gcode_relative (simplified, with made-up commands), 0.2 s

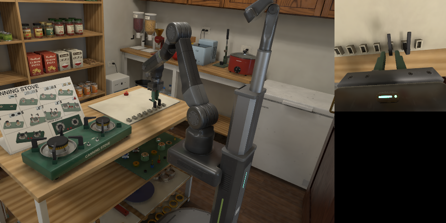R 533 -188 89, 0 0 -100, 2 -100 0, 24. Base. Camera -493 1019 732, 55 -72 -42, -78 -63 7

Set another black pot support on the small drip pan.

G91 G1 X0.4 Y-0.7 Z-16.3 A-0.5 B0.0 C0.5 S24.4
